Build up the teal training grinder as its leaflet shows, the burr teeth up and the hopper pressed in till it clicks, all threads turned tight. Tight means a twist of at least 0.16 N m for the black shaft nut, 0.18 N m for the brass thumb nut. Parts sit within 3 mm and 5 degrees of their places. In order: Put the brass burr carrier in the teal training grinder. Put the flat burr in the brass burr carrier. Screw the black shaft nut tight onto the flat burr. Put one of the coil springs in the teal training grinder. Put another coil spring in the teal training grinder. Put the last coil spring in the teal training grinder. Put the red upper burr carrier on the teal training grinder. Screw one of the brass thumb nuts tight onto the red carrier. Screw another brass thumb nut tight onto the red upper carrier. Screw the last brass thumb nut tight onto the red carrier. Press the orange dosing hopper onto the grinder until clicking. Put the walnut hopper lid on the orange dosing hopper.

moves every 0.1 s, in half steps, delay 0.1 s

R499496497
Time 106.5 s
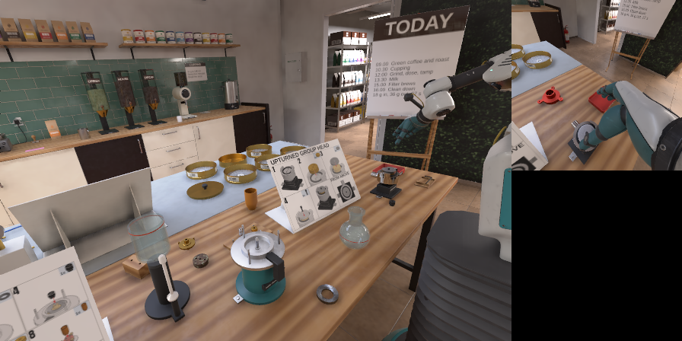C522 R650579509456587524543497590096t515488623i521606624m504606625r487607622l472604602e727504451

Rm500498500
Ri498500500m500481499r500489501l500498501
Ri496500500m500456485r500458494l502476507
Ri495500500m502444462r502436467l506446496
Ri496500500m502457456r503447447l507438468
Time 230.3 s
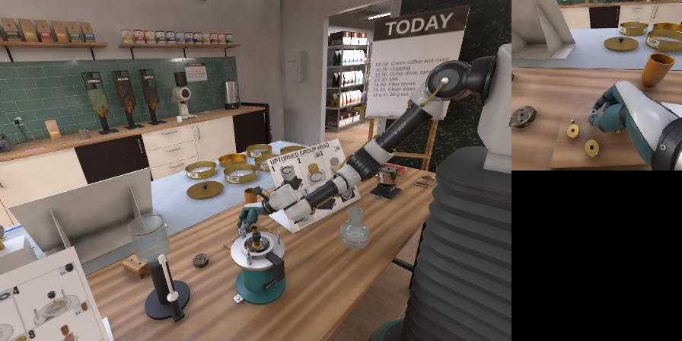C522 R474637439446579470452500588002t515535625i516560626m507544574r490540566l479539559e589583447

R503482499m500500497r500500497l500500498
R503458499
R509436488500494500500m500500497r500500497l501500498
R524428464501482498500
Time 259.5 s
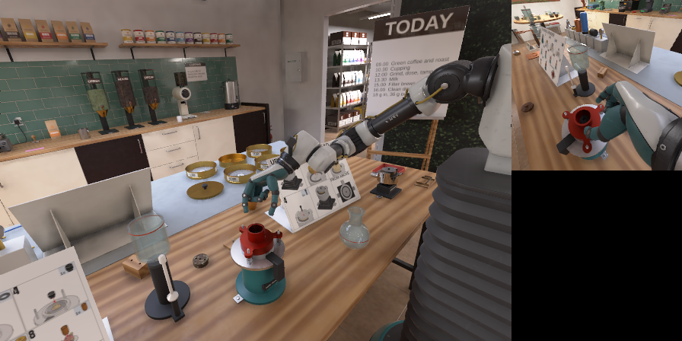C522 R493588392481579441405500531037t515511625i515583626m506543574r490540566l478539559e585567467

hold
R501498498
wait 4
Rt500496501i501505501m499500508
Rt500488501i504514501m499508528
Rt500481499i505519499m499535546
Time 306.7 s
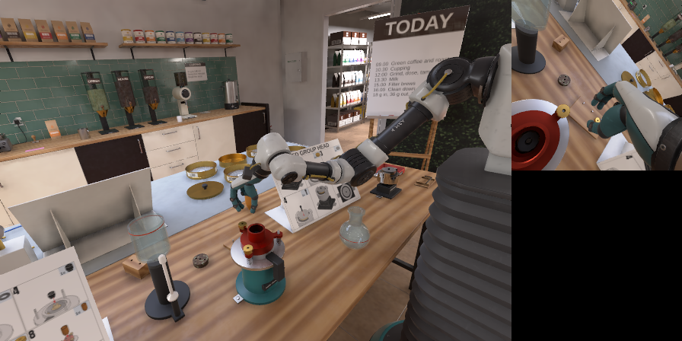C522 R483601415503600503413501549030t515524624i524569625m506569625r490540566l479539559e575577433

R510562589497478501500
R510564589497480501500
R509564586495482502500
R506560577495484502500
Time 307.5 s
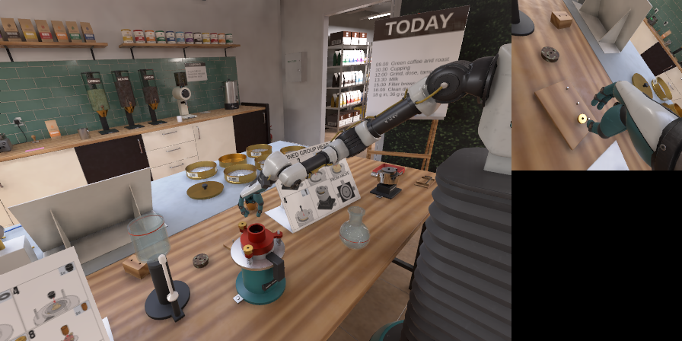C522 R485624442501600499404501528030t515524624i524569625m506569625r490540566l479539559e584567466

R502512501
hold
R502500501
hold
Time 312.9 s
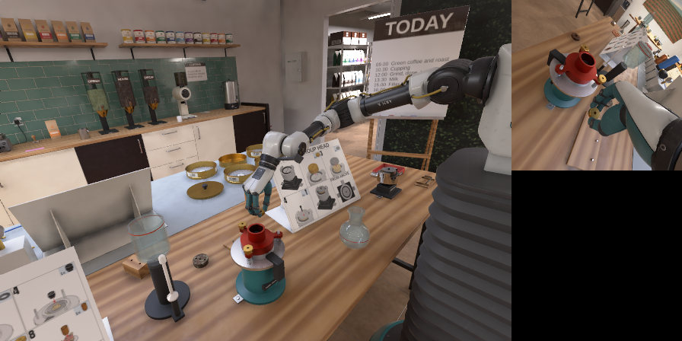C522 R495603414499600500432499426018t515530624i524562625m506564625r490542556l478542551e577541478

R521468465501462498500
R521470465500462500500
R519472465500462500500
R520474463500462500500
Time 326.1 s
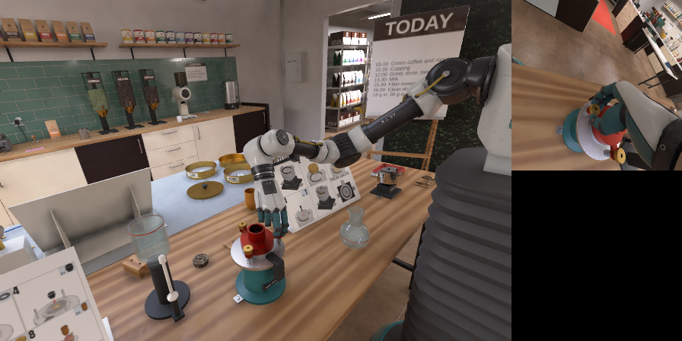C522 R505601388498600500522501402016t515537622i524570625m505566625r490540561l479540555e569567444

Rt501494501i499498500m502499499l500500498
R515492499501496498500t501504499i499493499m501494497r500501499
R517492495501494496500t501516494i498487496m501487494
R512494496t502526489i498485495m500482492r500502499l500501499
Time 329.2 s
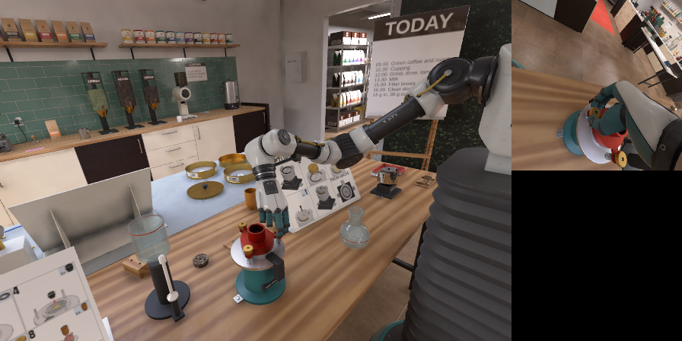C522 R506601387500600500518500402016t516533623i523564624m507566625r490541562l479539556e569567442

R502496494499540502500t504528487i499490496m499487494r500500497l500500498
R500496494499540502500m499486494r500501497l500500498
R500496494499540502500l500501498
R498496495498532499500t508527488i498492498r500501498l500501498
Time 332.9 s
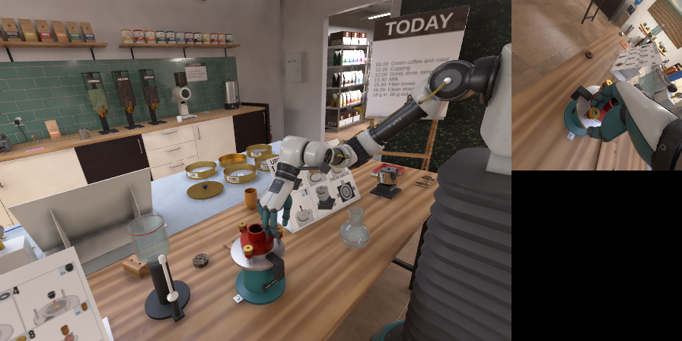C522 R506601387500600500432500426044t507509624i524568626m507567625r490540565l478539559e582574454

R504494499502440501500t510519501i500499500
R504494499500432500500t508515500
R504494501500430500500
R505496504500430500500
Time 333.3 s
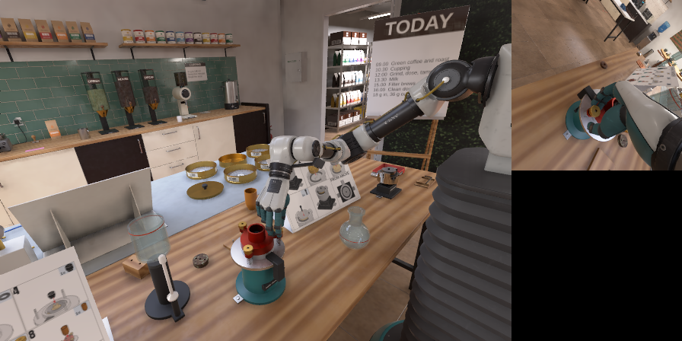C522 R506601387499600500463500407030t513523625i524569626m506568625r490540566l479539560e577569456

R505496504500432500500i499497500
R507496505501432498500t501501500
R507494505500446500500m500497499
R506494502500470500500i500497499m500496499
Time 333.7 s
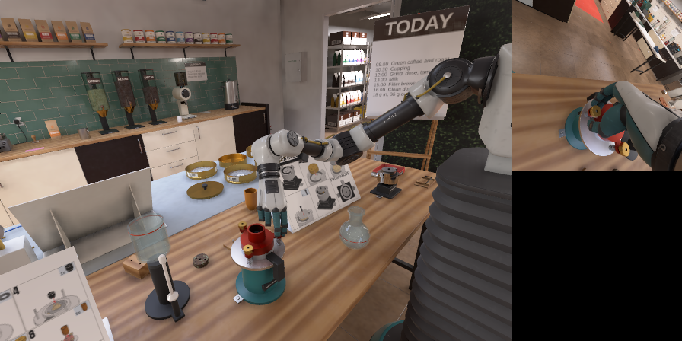C522 R506601388499600500510500401029t514526624i523568626m506570626r490540566l479539560e571567447

Rm500495499
R503496503
Rm500495498
Rt500506500i500499500m500496499
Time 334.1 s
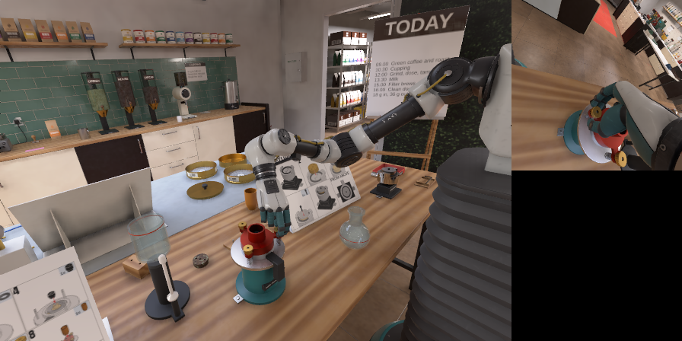C522 R506601388499600500523500403027t515526624i524567625m506570626r490540566l479539560e569567444

R503496499t500503499m500496498
R501496496503500499500t501513497i499494499m500491497r500500498l500500498
R499496496t502522492i498488497m500486495r500500497l500500497
R501496498501504498500t503528488i498484495m500483493
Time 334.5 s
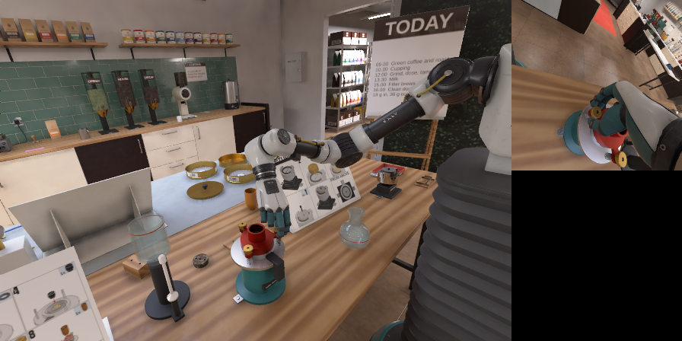C522 R506601388500600500524500403021t515531623i524566625m506569626r490540566l479539559e569567443

R503494499500518500500i498486495m500484493r500500497l501500497
R500494500500532500500t502526489i498485495m500482493r500500497
R501494498499538502500t502523491i498488496m500483494l501501498
R501494498499540502500t502524490i497487496m499482493r500500497l500500498
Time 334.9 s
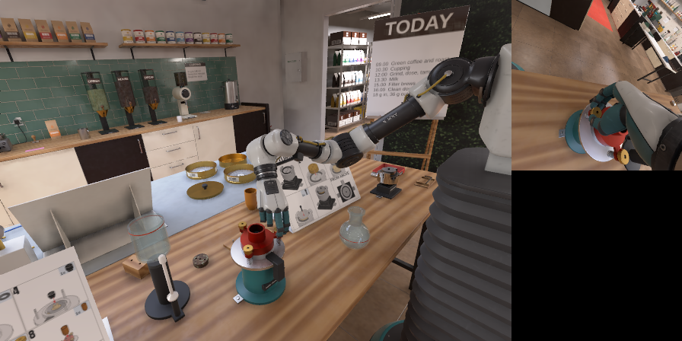C522 R507601387501600501513501401014t516536623i524562625m506567625r490540562l479539556e570567445

R498494499499540502500t504526488m498481492l500500498
R498494499500540500500t506528487i497486495m498479491r500501497l500500498
R496494499502542501500l500501498
R494496500501542503500
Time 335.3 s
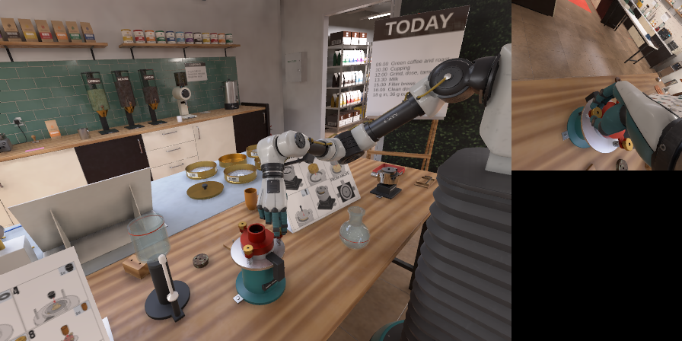C522 R508601387501600500483500401013t512535623i524560625m506568626r490540558l479540553e575568453

R494496500501542503500t509529487i498488496r500501498l500501499
R495496502501542503500
R493496502501542503500
R493496502502544501500t513529487i497491496m499477490r499501499l500501499
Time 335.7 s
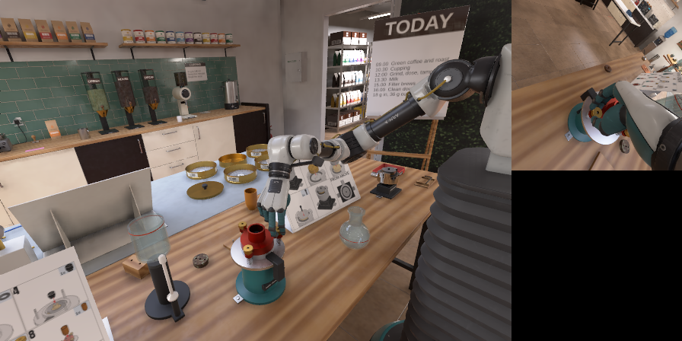C522 R508601387501600500460501408013t510535623i524558624m506569626r490541557l478541552e577569456

R496496501500544500500
R496496501501540503500t514529486i496489495r499502499
R495496502501526503500
Rt517529487m499477490r500501500
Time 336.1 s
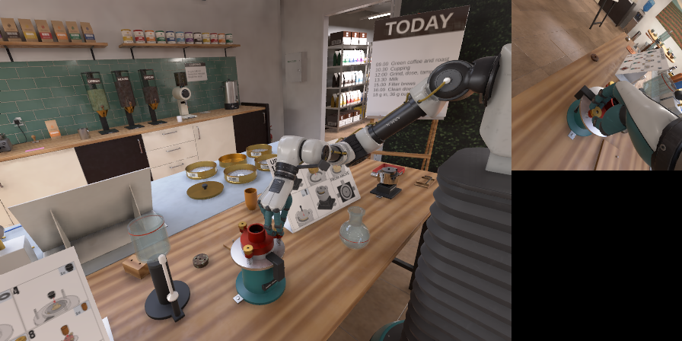C522 R507601386501600500437500423013t508536622i525558624m506568626r490542556l478542551e581573455

R494494504502506501500t518530486
hold
Rt519530486m498476489
R500498500500500500500t506526487
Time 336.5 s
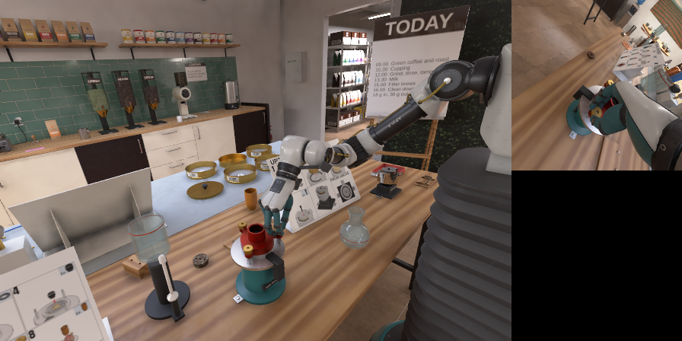C522 R508601386501600500433501425010t519538623i524557624m507568626r490543556l478542551e582573455

Rt493515492i497489495m498479491
Rt493511495
hold
Rt493512494i498487495m500482492
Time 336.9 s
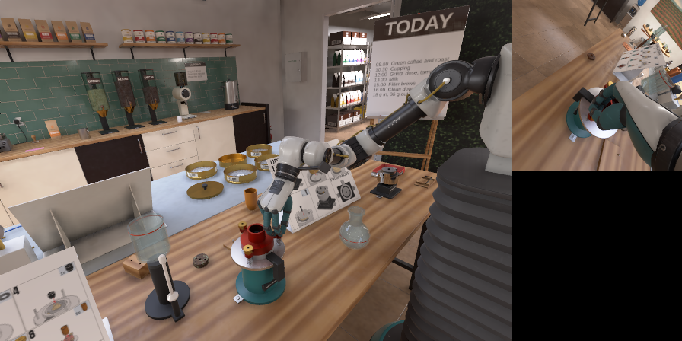C522 R507601385501600499434500425000t526552617i523557624m505563625r490543556l478542551e581574454

hold
R502496511t495506497i499489496m500485494r500500501l500500501
R500496513504504501500t491485504i500506501m500501498r500498503l500500503
R498496512t489463507i501523503m500517500r500497508l500499505
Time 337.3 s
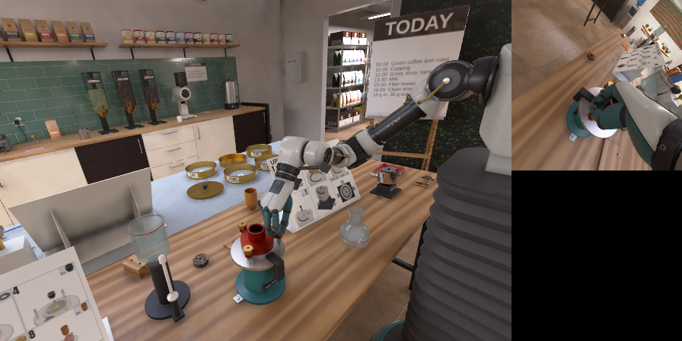C522 R507601385501600499433500425000t527552617i523559625m506564626r490543557l478542552e582574454

Rt488453507i501527502m500523500r500498505l501498504
Rt487449506i500525500m500524500l501499503
Rt489459499m500513500r500500502l500500502
Rt497488499m499507499l500500502
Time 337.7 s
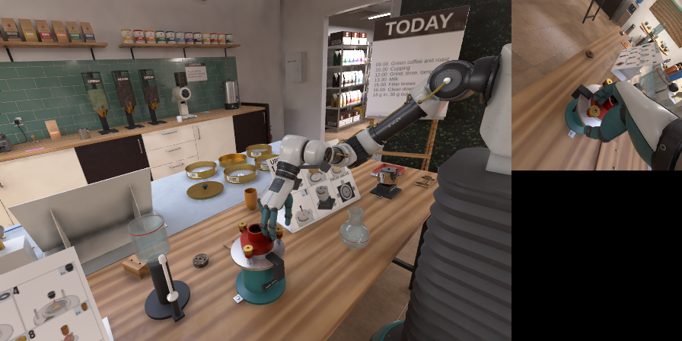C522 R507601387501600500433501426065t515506624i524587627m507585625r490541562l478540556e582573454

Rt502501500m498506499r500500502
Rt503508502r500500502l500500501
Rm498505500r500500502l500500501
R499484497
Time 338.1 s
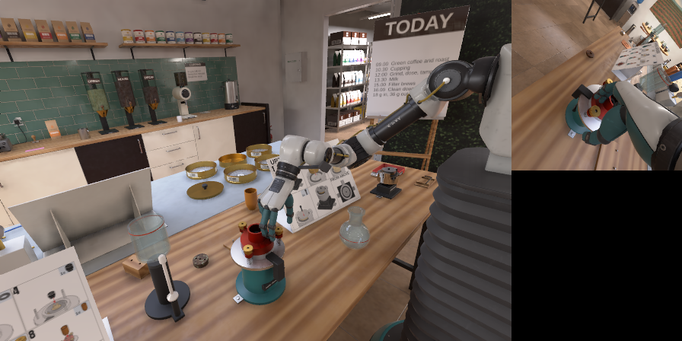C522 R507601387501600500433501426071t515503624i523590626m507588625r490540565l478540558e582574454

R496464499t500502500m498506501
R491448507501506503500l501499501
R484444526506512507500
R473450545511520510500
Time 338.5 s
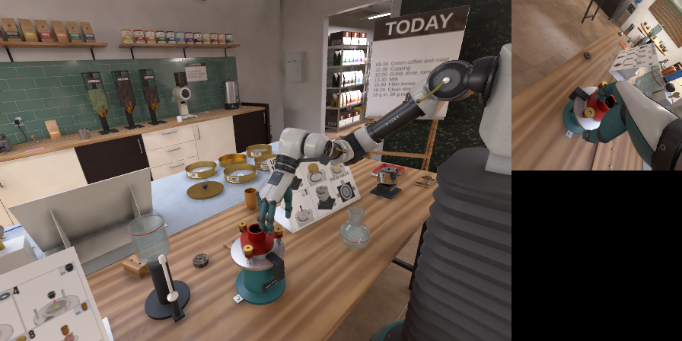C522 R506594388500600501432501427072t515505625i523590626m508592626r490540566l478540559e579571456

R465462562514526514500m497499500
R467476560514526514500m501497500
R472478554513524511500m501496500
R480482537510516508500
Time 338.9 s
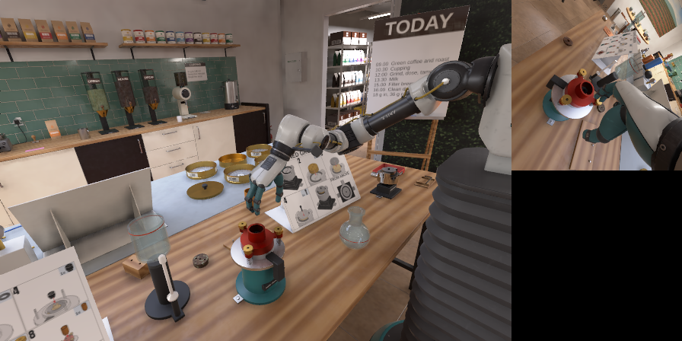C522 R498587402492599512419500441071t515505624i523590626m506591626r490540566l479539559e577562464

R489490517507508505500
hold
hold
hold
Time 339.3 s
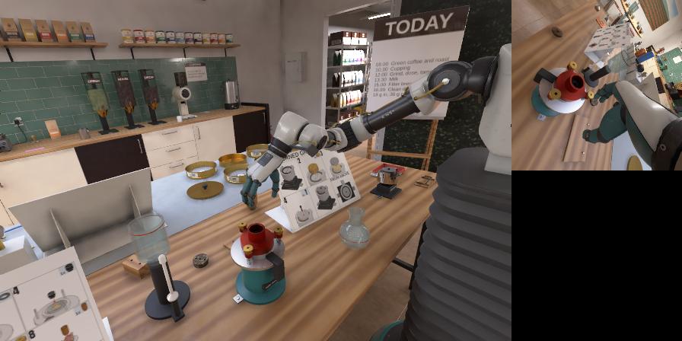C522 R496587404490598515417500444070t515505624i523590626m506589626r490540566l479539559e577561464

hold
R503496499
B502501498
B507503493
B514505486
B521508478
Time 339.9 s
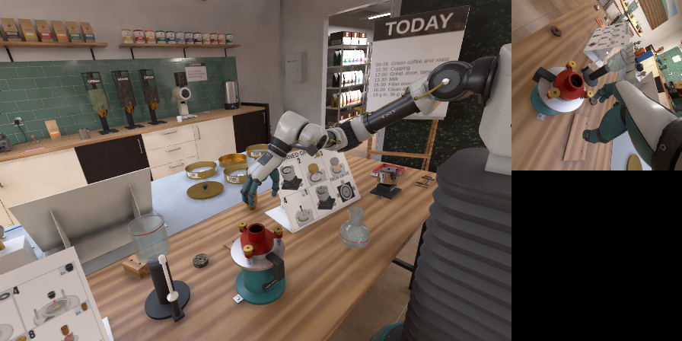C522 R496586406490598515416500445070t515505624i523590626m506589626r490540566l479539559e577561464

B528511470
B535514463
B541515458
B545516453
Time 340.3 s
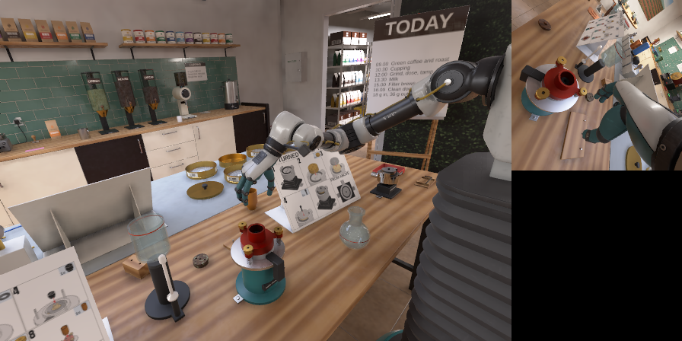C522 R491586409492598516411500455070t515505624i523590626m506589626r490540566l479539559e578562458

B548517449
B550518447
B551519447
B551519447
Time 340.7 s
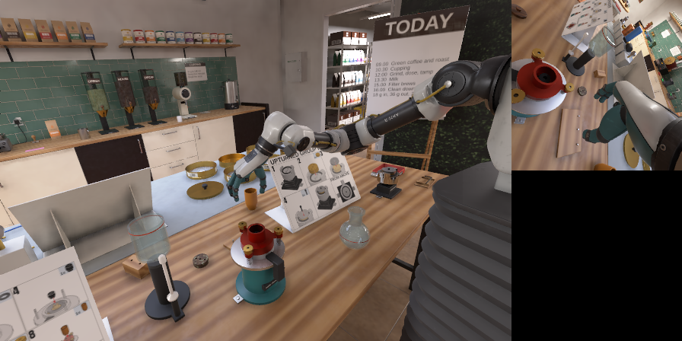C522 R485586416495598517405500469070t515505624i523590626m506589626r490540566l479539559e578561452

B550518448
B548517450
B543516455
B539514459
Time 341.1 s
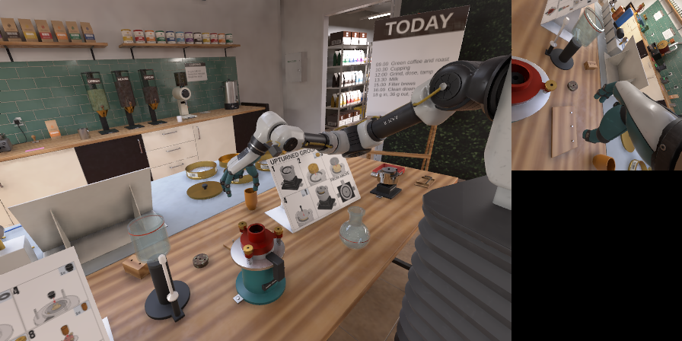C522 R479587423498598518401501483070t515505624i523590626m506589626r490540566l479539559e577561445

B533512465
B526510473
B518508481
B512505488
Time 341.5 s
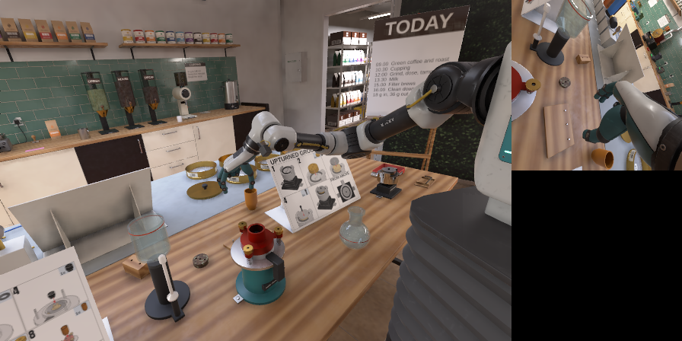C522 R477587427499598518400501491070t515505624i523590626m506589626r490540566l479539559e577560442

hold
hold
hold
hold
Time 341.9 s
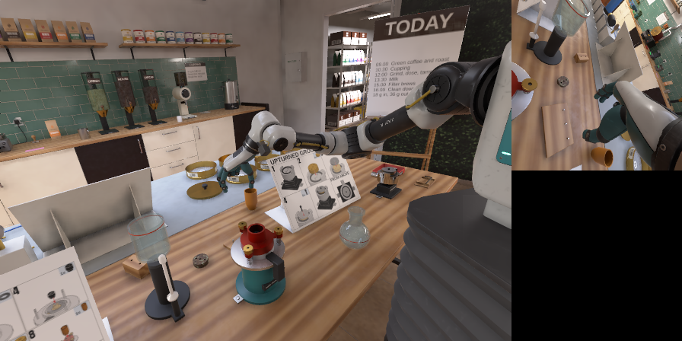C522 R477587428499598518400501492070t515505624i523590626m506589626r490540566l479539559e576560441

hold
R499510519506508500500
R499524544513516500500
R499538568519524501500
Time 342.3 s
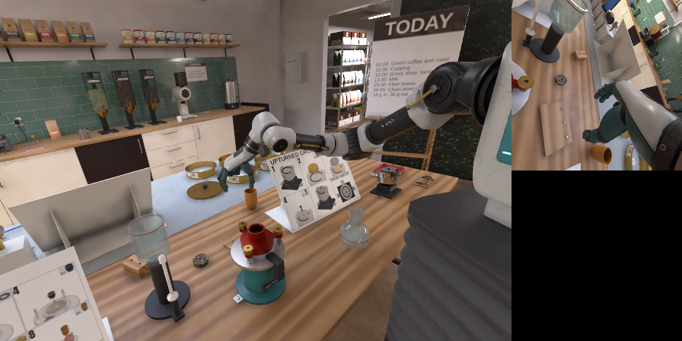C522 R477589433500598522400501497070t515505624i523590626m506589626r490540566l479539559e577562440

R499540578523528500500
R499544585524532498500
R498544587525532496500
R498546587525532494500
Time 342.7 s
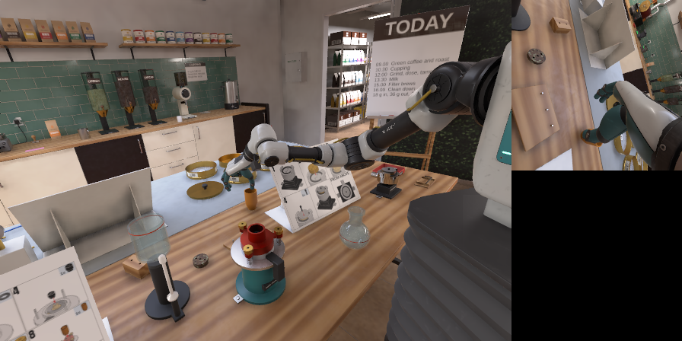C522 R476597448506594534401501516070t515505624i523590626m506589626r490540566l479539559e576568435

R498546587525530494500
R497546589526532493500
R497546589526532493500
R498544582524530492500
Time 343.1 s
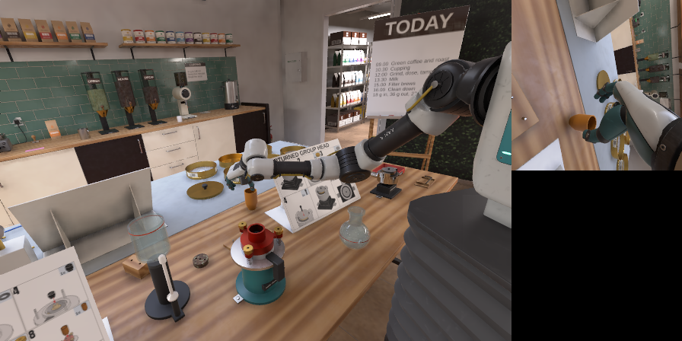C522 R476607467520586547407501538070t515505624i523590626m506589626r490540566l479539559e570574426

R499540572520524492500
R504534553513516494500
R507526532
R509516516504502499500
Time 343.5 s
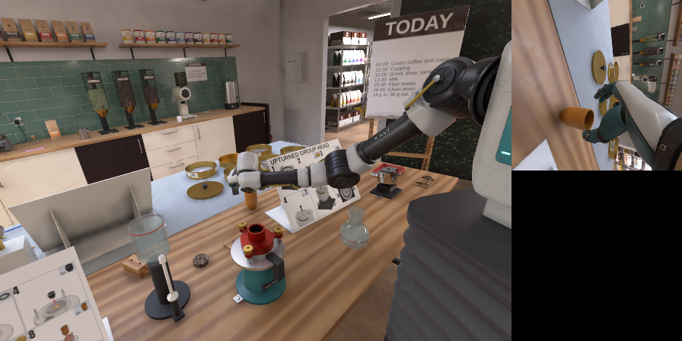C522 R477616481532579552414501551070t515505624i523590626m506589626r490540566l479539559e558574418

R507506509
R506500502
R504498501
hold
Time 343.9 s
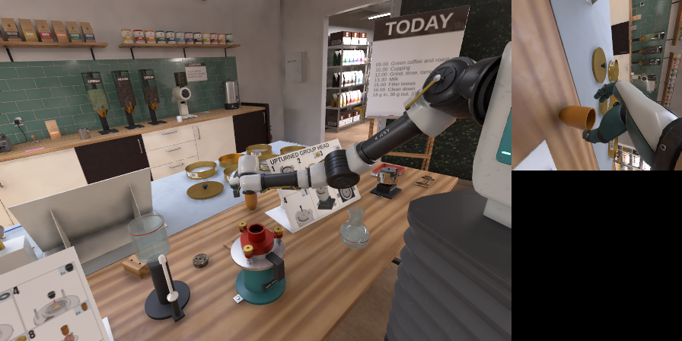C522 R478617483532579553414500552070t515505624i523590626m506589626r490540566l479539559e558574418

hold
hold
R510508508
R517522519
R523532525
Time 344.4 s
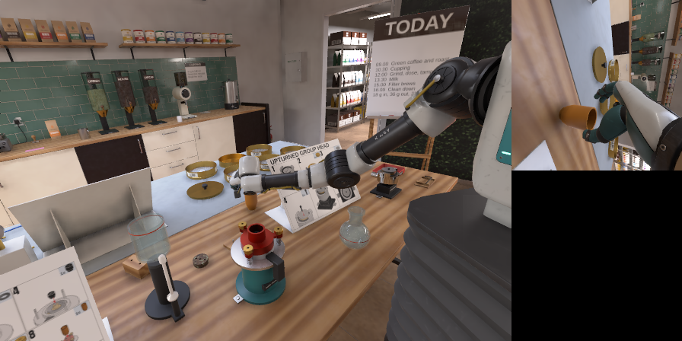C522 R478619484532579553414500552070t515505624i523590626m506589626r490540566l479539559e559574418

R521530523501500503500
R517524517
R513518511
R506508507
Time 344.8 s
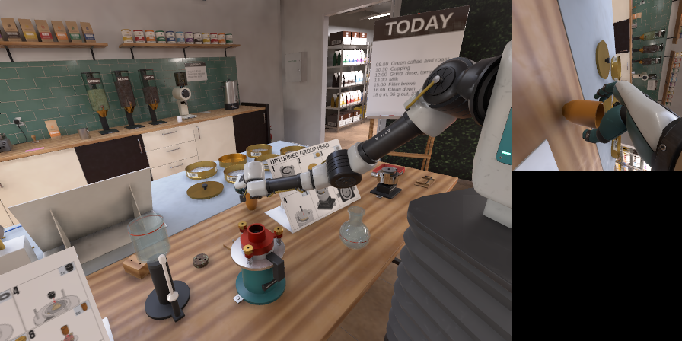C522 R482626489532579553414499552070t515505624i523590626m506589626r490540566l479539559e560574419

R504502501
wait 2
Rt500505500i501497500m500495500
hold
Rm500495500
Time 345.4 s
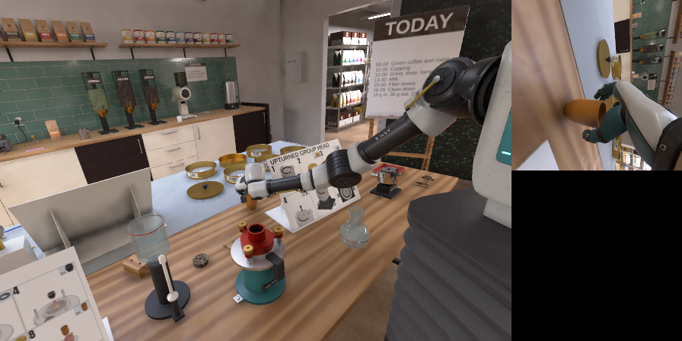C522 R482627490531579553414499552066t515507624i524588626m506587626r490540566l479539559e560574419

Rt499504500i500497500m500495500
Rt499504500m500495500
Rt500504500i500497500m500495500
Rt500504500i500497500m500494500
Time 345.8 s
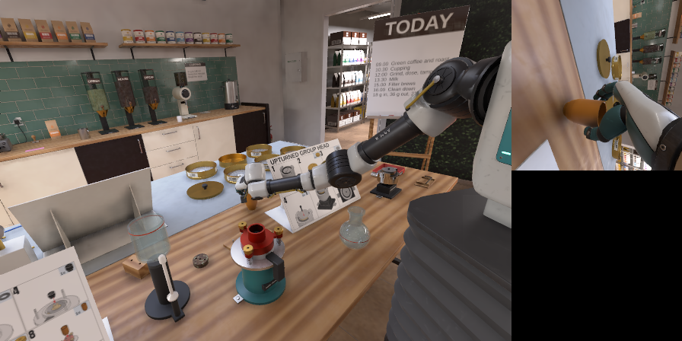C522 R482627490531579553414499552057t515512624i524585626m506581626r490540566l479539559e560574419

Rt500499500i500497500m500500499
Ri500496500
Ri500496500
Ri500495500
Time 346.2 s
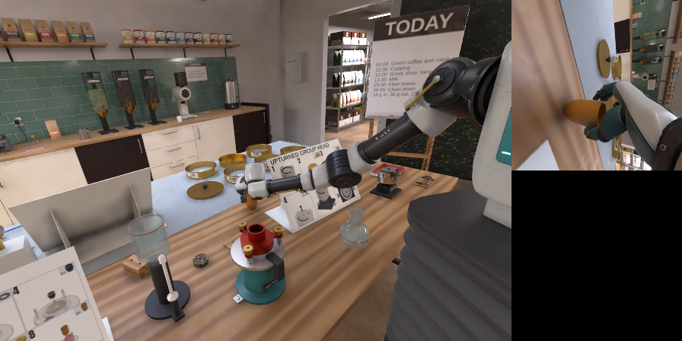C522 R482627490531579553414499552056t515511624i524581626m506581625r490540566l479539559e560574419

Rt500501500i500500499
Rt501517498i499493499m500493499r500500499l500500499
Rt502532494i498487498m500486497r500500497l500500497
Rt503541489i498480496m500481495l501500497
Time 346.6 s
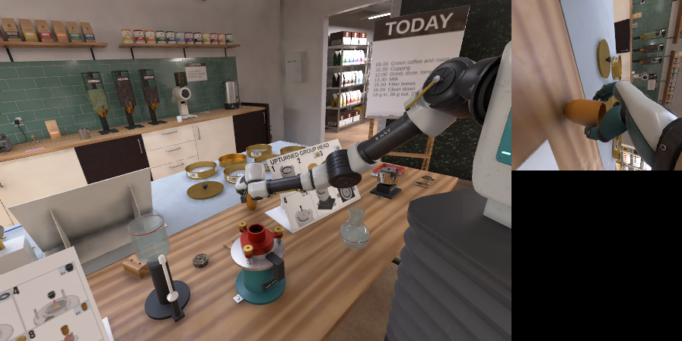C522 R482627490531579553414499552052t515513624i524580625m506580625r490540565l479539559e560574419

Rt503538489i498479496r500500497
R501482496t504539488i498477495m500479494r500500497l501501498
R498458493l500500498
R487434483500494500500r500500497l500500498
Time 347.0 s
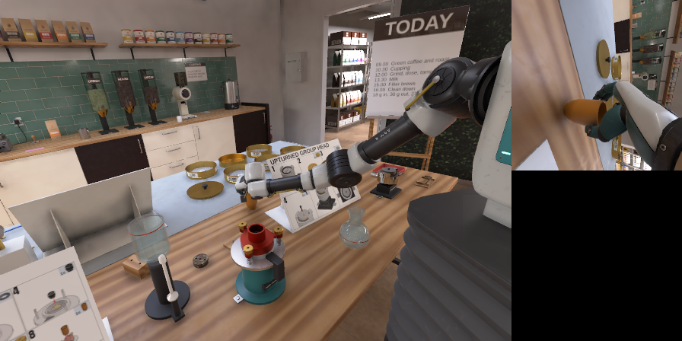C522 R482625489531579553414499552050t515515624i524580625m506579625r490540562l479540555e560574419

R473420464500486500500r500500497l500500498
R462416448500482500500
R456414441500480500500t503540488r500501497l500501498
R454412440500478500500
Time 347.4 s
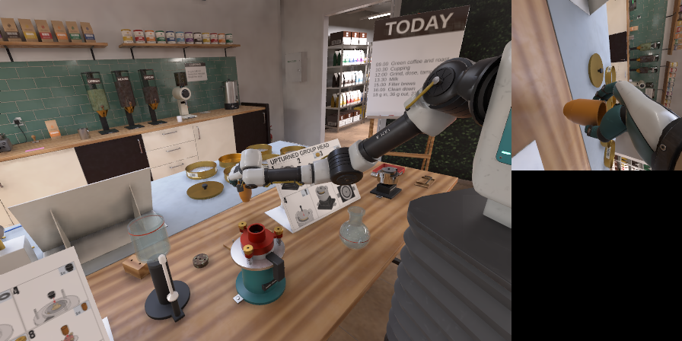C522 R476610482526579556410499543050t515514624i524580625m506579625r490540559l479540553e562573422

R457412442500478500500
R461410443500476500500r500501499l500501499
R462406446500474500500
R467406450498472499500
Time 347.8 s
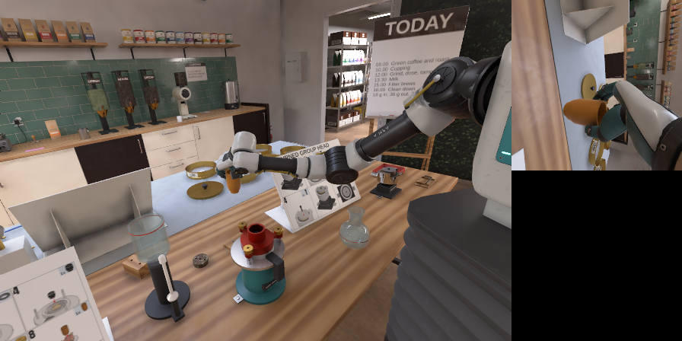C522 R465590469515579560403499525050t515514624i524579625m506579625r490542557l478541551e557571421

R471406451498472499500r499501499
R476412455500474500500
R480424461500478500500
R486444474500484500500
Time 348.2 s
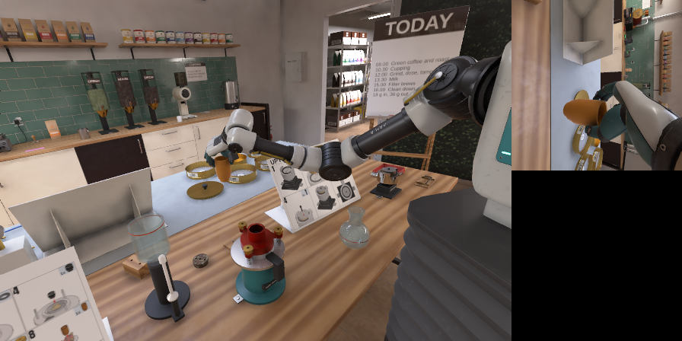C522 R460575461505579562400500509050t515514624i524579625m506579625r490542556l478542551e554568420

R494470487
hold
hold
hold
B501505498
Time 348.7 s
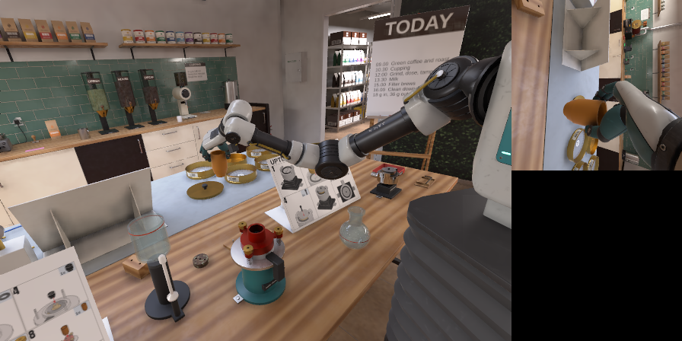C522 R458570459502579561400500504050t515514624i524579625m506579625r489542556l478542551e551566420

B501513495
B502523491
B503532488
B505542485
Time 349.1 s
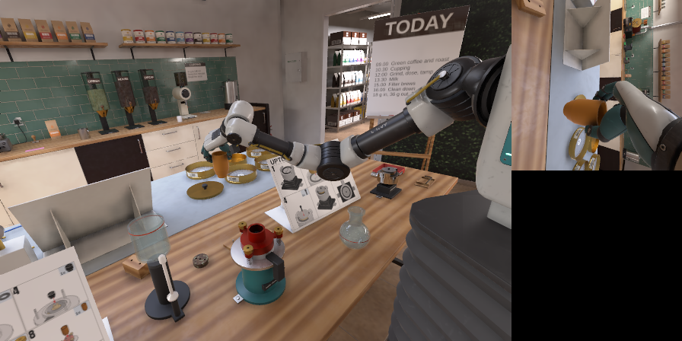C522 R461570456503579561400500505050t515514624i524579625m506579625r489542556l478542551e554566412

R503494492 B506550482
B507556479
B507562477
B508566476
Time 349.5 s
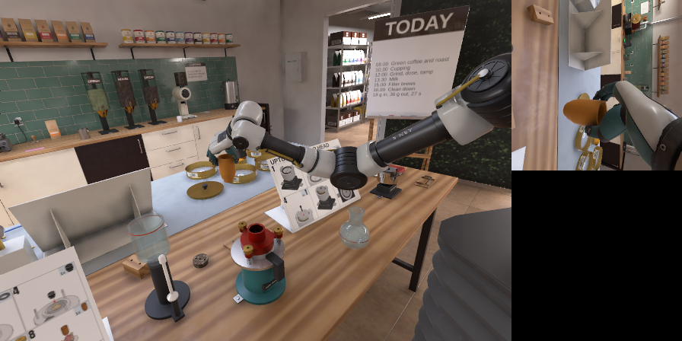C522 R469570441506579561401500511050t515514624i524579625m506579625r489542556l478542551e560566393

B508570474
B508571474
B508571474
B509570474
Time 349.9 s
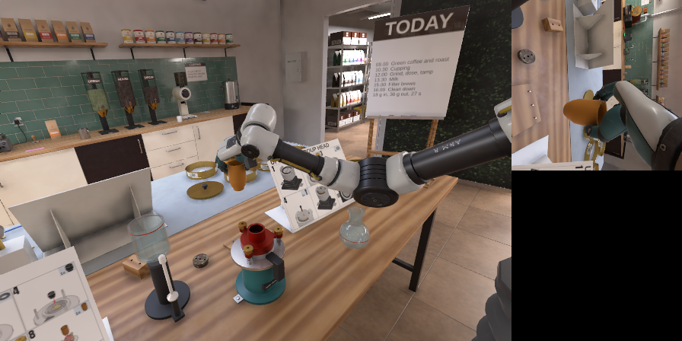C522 R479570422511579561402500518050t515514624i524579625m506579625r489542556l478542551e566566367

B509568474
B508564476
B507560478
B506553481
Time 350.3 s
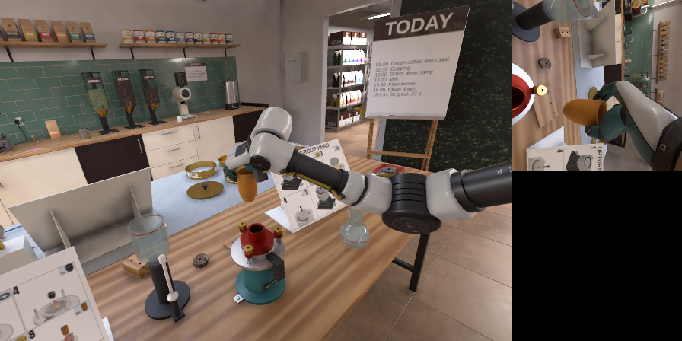C522 R487570406515579560403500525050t515514624i524579625m506579625r489542556l478542551e570566348

B505546483
B504537486
B503528489
B502520492
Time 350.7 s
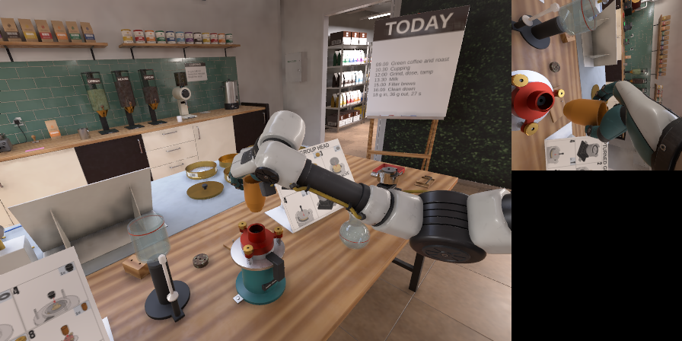C522 R492570392518579559404500529050t515514624i524579625m506579625r489542556l478542551e572566331

B501509497
hold
hold
hold
